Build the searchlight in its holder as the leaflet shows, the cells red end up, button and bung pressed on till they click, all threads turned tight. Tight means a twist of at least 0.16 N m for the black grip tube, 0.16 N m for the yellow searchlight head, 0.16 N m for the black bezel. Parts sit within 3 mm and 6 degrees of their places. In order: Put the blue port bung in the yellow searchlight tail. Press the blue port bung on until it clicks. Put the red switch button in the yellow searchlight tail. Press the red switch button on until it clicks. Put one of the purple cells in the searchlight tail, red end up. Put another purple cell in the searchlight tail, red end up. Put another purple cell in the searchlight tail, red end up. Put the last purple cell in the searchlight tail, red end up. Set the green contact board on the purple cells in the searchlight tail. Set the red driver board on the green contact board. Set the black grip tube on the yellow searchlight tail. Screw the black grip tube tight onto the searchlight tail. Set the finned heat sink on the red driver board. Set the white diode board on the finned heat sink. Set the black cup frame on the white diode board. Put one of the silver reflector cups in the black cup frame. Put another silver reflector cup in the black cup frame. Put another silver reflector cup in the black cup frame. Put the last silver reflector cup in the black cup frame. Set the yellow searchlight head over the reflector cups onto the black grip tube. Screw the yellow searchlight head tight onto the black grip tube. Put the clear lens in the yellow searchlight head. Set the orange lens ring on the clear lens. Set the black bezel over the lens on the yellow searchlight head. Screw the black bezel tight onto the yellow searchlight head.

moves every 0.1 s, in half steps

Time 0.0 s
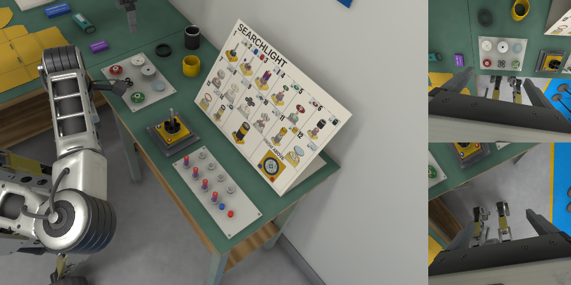C555 R440664363500600500544500410110e459620294 L447655459500600500544500410110e379615478

hold
L492502498
L481504494
L459506487
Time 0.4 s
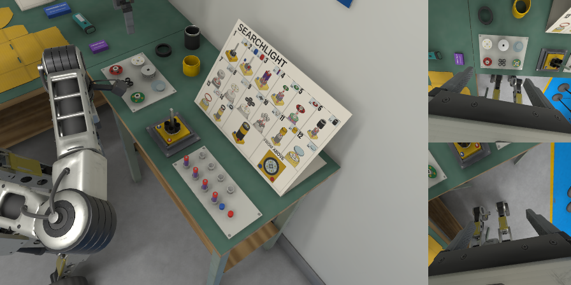C555 R440664363500600500544500410110e459620294 L444656458500600500544500410110e378615479

L436508480
L416512474
L407514469
L404516467
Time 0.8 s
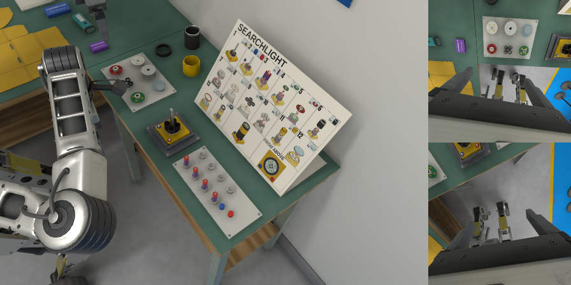C555 R440664363500600500544500410110e459620294 L429658453501600500544500410110e365617486

L404516467e431506521
L406516468
L411514471
L424512476
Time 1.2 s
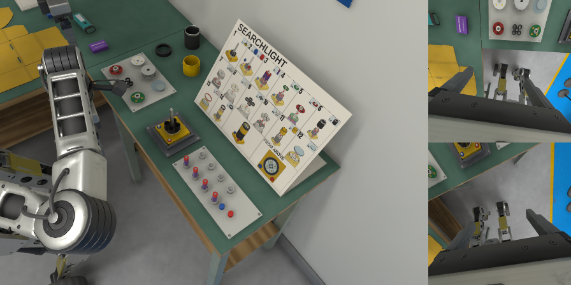C555 R440664363500600500544500410110e459620294 L408662447501600500544500410110e351620489

L440510480
L456508485
L473504492
L487502495
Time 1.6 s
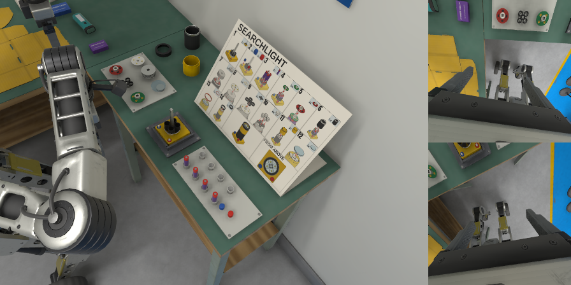C555 R440664363500600500544500410110e459620294 L398663443501600500544500410110e345622491

hold
L500500500
hold
hold
B502500496
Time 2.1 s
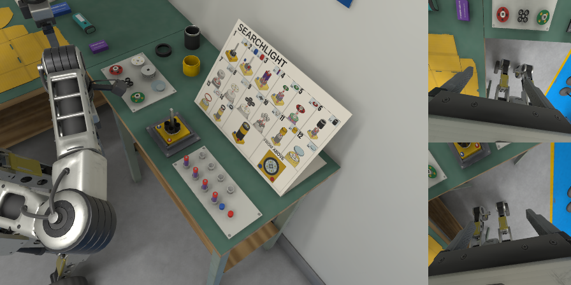C555 R440664363500600500544500410110e459620294 L397664443500600500544500410110e345622491

B509500486
B517500473
B526499459
L503500499 B533498448
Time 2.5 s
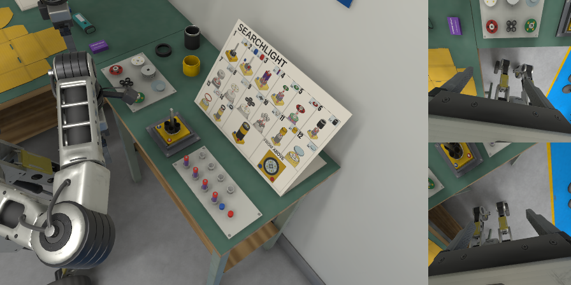C555 R446664359500600500537500407110e459620289 L409664443500600500537500407110e360622494

R501500498 B538498439
B542498432
R501500498 B545497428
B546497427
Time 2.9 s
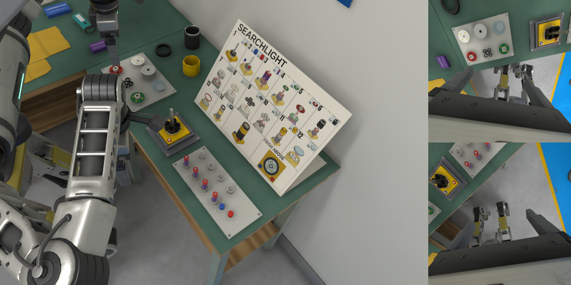C555 R460664347500600500518500402110e459620276 L442663436500600500518500402110e404622496

L501500498 B544497428
B542497432
B538497439
B532498448
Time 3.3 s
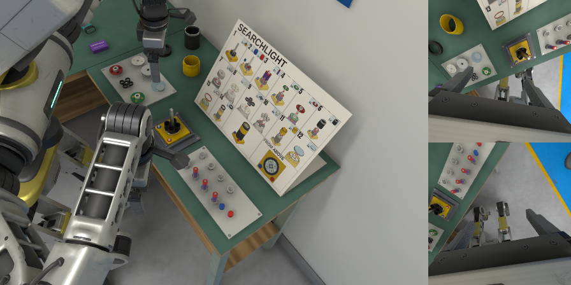C555 R474664330500600500495500400110e456620262 L476664421500600500495500400110e448621489

B525499458
B518500471
R499500502 B509500485
L498500503 B502500499
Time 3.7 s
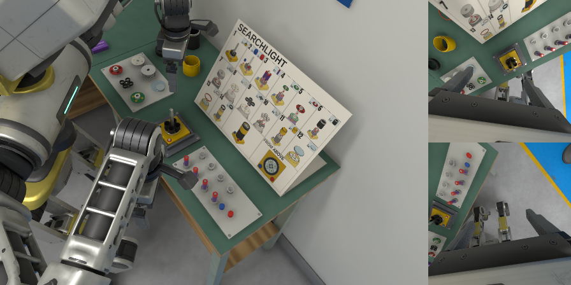C555 R477664324500600500487500401110e454620256 L486664415500600500488500401110e468621483

B499500512
B500500525
R501500503 B500500538
B500500549
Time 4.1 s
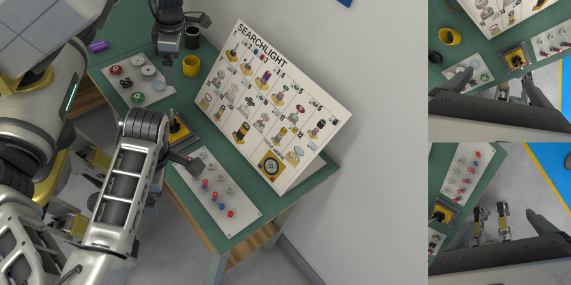C555 R481664331500600500496500400110e462620260 L481664422500600500496500400110e459622488

L497500501 B500500558
R502500501 B501500565
B501500570
B500500573
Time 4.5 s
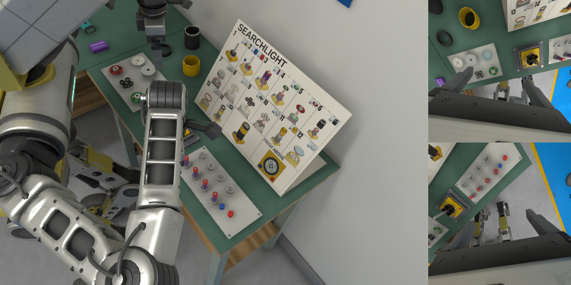C555 R488664347500600500516500401110e483620274 L469664436500600500517500401110e436622496

L499500502 B500500575
B500500573
B500500569
B500500563
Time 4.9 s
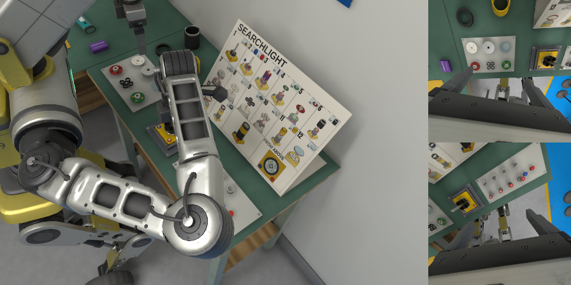C555 R491664366500600500538500407110e502620293 L453664449500600500538500407110e407622500

B500500555
B500500544
B500500533
L501500498 B500500521
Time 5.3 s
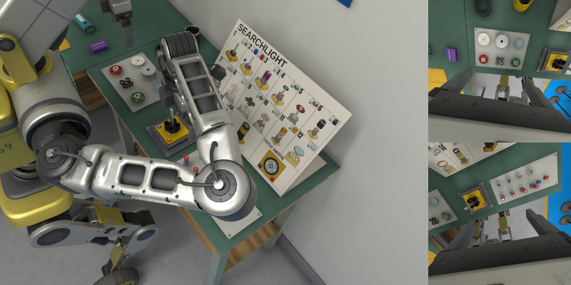C555 R491664377500600500549500413110e512620308 L443664454500600500549500413110e389622498

L503500499
R499500497
hold
hold
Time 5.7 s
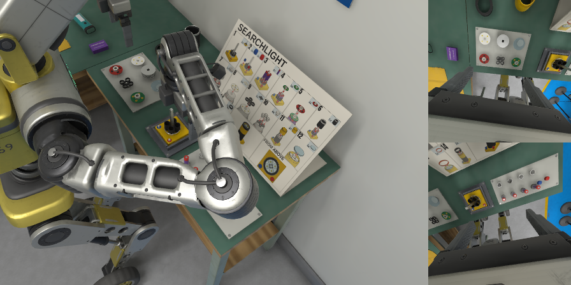C555 R490664377500600500549500413110e513620309 L443664454500600500550500413110e387622498

hold
R502492497500502500500
R508486490500504500460
R514500483500516500460
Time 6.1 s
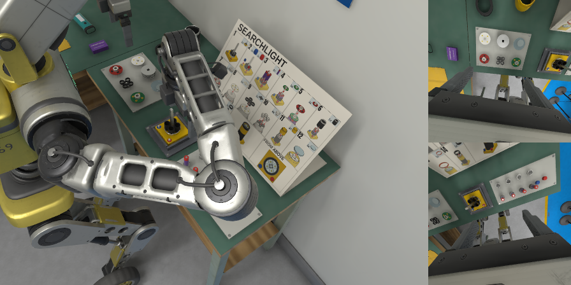C555 R492662375500600500547500412080e513619308 L443664454500600500550500413110e387622498

R518520476500528500460
R523532471500534500460
R524534470500536500472
R524536470500536500500
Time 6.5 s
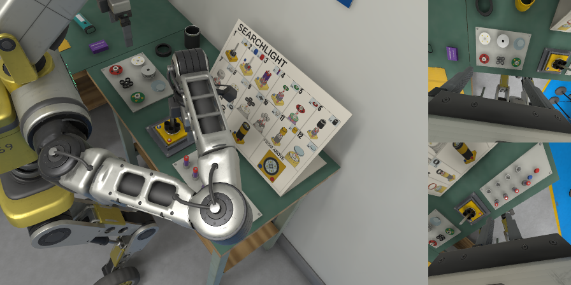C555 R496668370500600500526500403027e511623300 L443664454500600500550500413110e387622498

R524536470500536500500
R525534468500538500500
R525536468500538500500
R524536470500536500500
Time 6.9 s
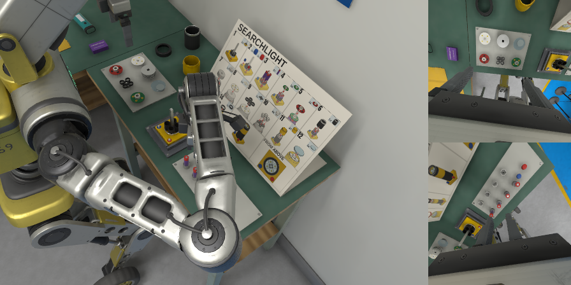C555 R502677362500600500494500400027e507629291 L443664454500600500550500413110e387622498

R524536470500536500500
R524534470500538500500
R524534470498538499500
R524536470498536499500
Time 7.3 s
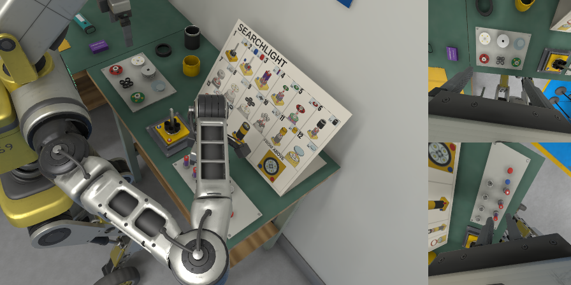C555 R507685355500600500466500406027e503633284 L443664454500600500550500413110e387622498

R524536470500536500500
R525534468500538500500
R526534469500538500500
R524536470501536498500
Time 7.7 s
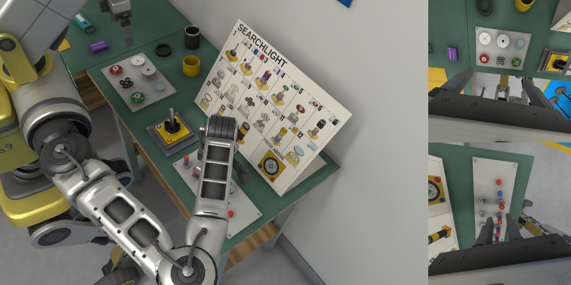C555 R512693348499600500441500419027e499636278 L443664454500600500550500413110e387622498

R524536470500536500500
R523534471500534500500
R521534475500532500500
R515534481500524500500
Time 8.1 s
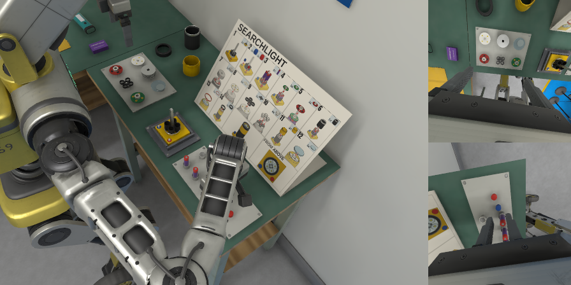C555 R517701343499600500423500437027e495638275 L443664454500600500550500413110e387622498

R510536487498514499500
R504530493
R502520497501502498500
R501510498
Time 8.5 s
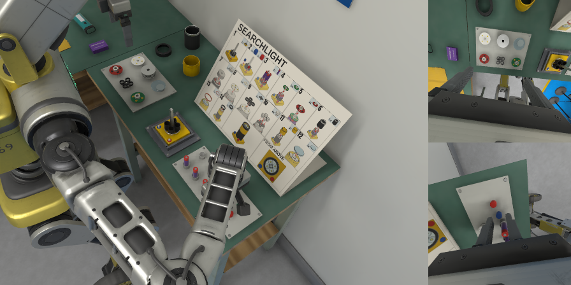C555 R518706341500600500420500440027e494639274 L443664454500600500550500413110e387622498

hold
hold
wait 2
R501512503
R502524505e511498509
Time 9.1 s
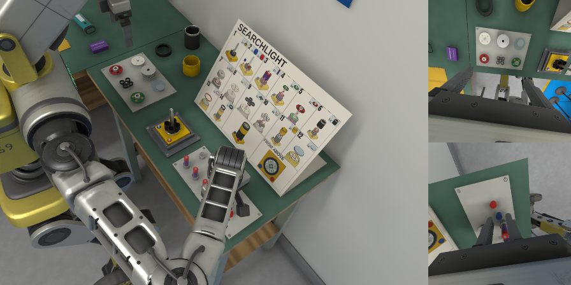C555 R518709341500600500420500440027e494640274 L443664454500600500550500413110e387622498

R501524503499500502500
R502516501
R500510500
R500504500
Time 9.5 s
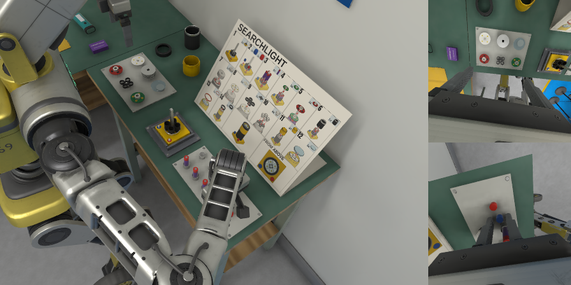C555 R518712342500600500420499440027e496639276 L443664454500600500550500413110e387622498

R500502500
R500502500500500500482
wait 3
R500500500500500500495
hold
hold
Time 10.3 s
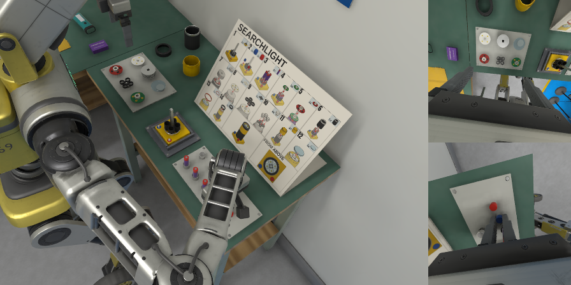C555 R518712342500600500420500440014e496640276 L443664454500600500550500413110e387622498

R500486500
R500468500
R499440502
R494420506500498500500
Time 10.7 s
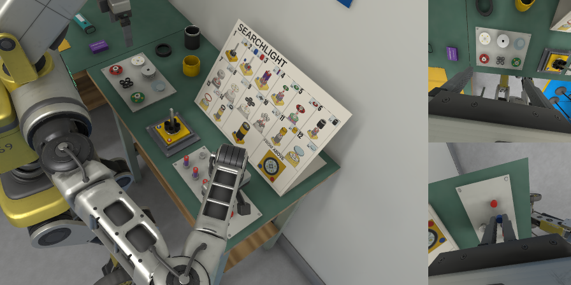C555 R518707342500600500420500440014e495638275 L443664454500600500550500413110e387622498

R476426523500488500500
R458446543500480500500
R446474557500470500500
R439498560500464500500e540490547
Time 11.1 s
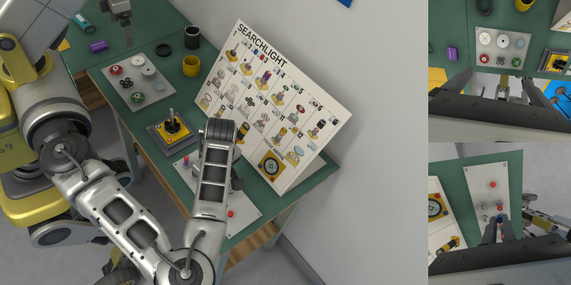C555 R510693350500600500429500429014e499636279 L443664454500600500550500413110e387622498

R439510560499464502500e544488557
R439512560502464501500e543494563
R438512562502462501500e543496567
R438512562502462501500
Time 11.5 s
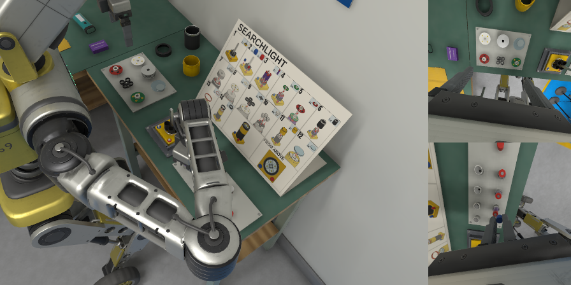C555 R497695363500600500452500412014e509634293 L443664454500600500550500413110e387622498

R439510560500462500500
R438510562500462500500
R438512562500464500500
R441512561502464501500
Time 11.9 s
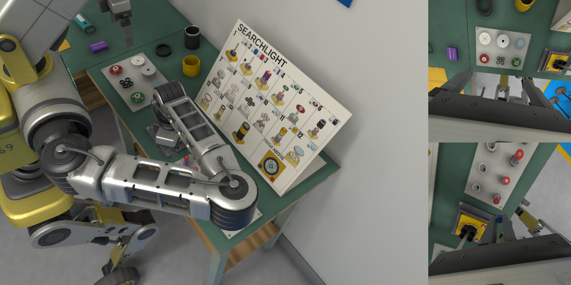C555 R483697377500600499479499402014e517635314 L443664454500600500550500413110e387622498

R444510563502462501500
R449510568500462500500e505498606
R463510571500464500500
R478510572502468501500
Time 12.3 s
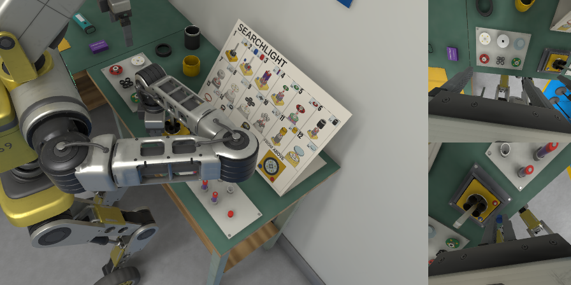C555 R472700392501600499507499400014e518635337 L443664454500600500550500413110e387621498

R491508561502472501500
R498504549500478500500
R501508530500488500500
R501512514
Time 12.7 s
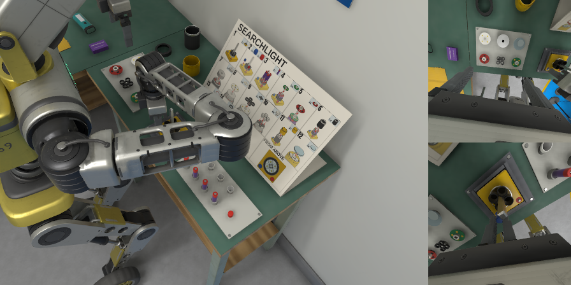C555 R471701402500600499523499403014e516637347 L443664454500600500550500413110e387621498

R502508505502498501500
hold
R500500500
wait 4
R500502500
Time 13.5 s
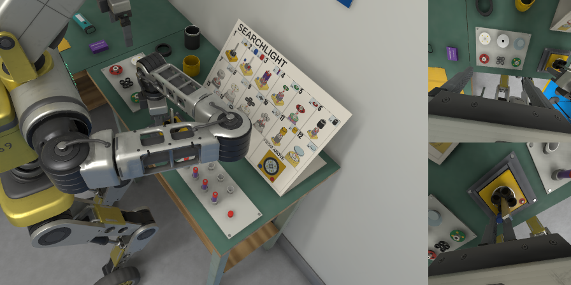C555 R471702403500600500524500403014e516637347 L443664454500600500550500413110e387621498

R499504497
R499508497
R500508500
R500508500498500499500
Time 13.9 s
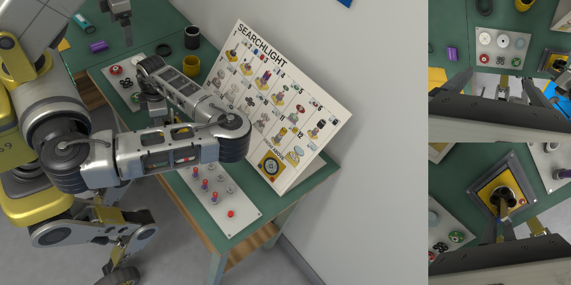C555 R471704403500600500524500403014e516638347 L443664454500600500550500413110e387621498

R500508500
R500506500
hold
hold
R500500500
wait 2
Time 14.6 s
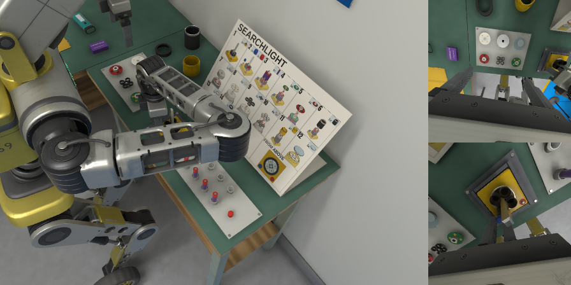C555 R471705403500600499524499403014e516639348 L443664454500600500550500413110e387621498

hold
R500500500500500500510
R500500500500500500507
hold
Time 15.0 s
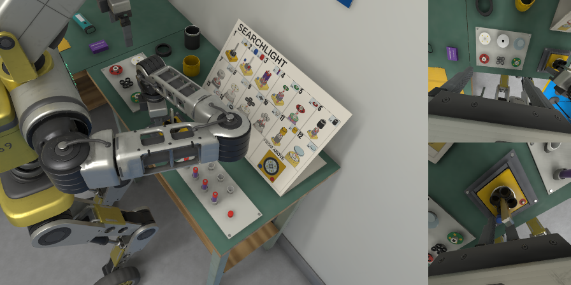C555 R471705403500600499524499403021e516639348 L443664454500600500550500413110e387621498

hold
R500496500
R500486500
R500482500
R500488500
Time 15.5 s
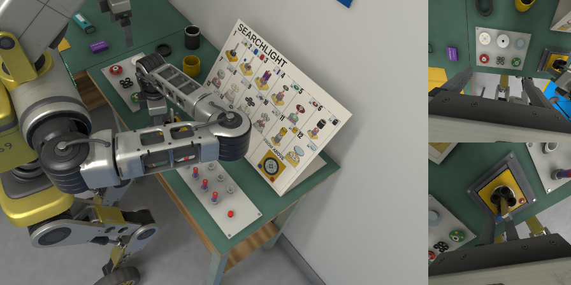C555 R471703403500600500524500403021e516637348 L443664454500600500550500413110e387621498

hold
hold
R500502500500500500479
hold
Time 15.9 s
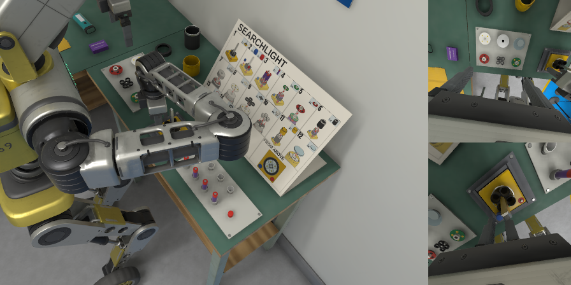C555 R471702403500600499524499403015e516637348 L443664454500600500550500413110e387621498

R500500500
hold
R500502500
R500508500
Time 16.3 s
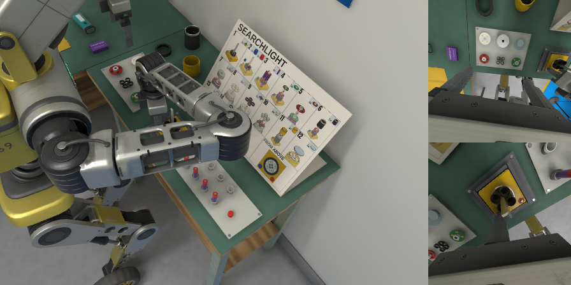C555 R471702403500600499524499403000e516637348 L443664454500600500550500413110e387621498

R500512500
R501514498
R501518498
R502522497
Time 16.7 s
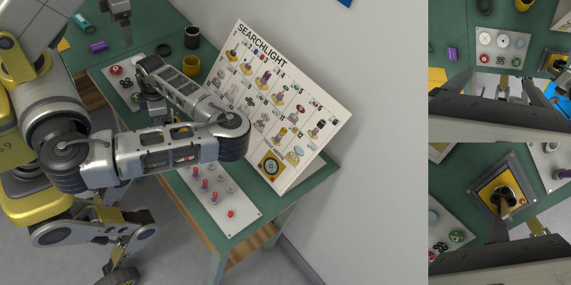C555 R471703403500600500525500403000e516638347 L443663454500600500550500413110e387621498

R500528496
R501530494
R501530494
hold
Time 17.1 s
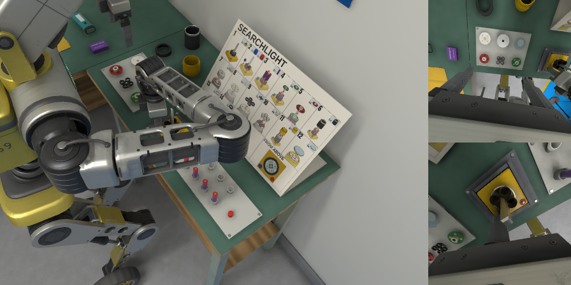C555 R471705403500600501525500403000e516639347 L443664454500600500550500413110e387621498

hold
R499512497
R498500499
R498486499
R500472496
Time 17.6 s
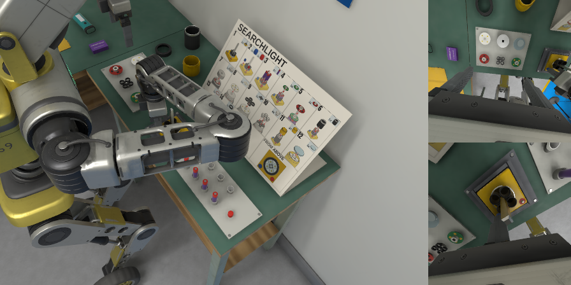C555 R471703403500600500524500403000e516638348 L443664454500600500550500413110e387621498

R503458479500498500500
R507452458500494500527
R526468437500490500500
R546492421500488500500
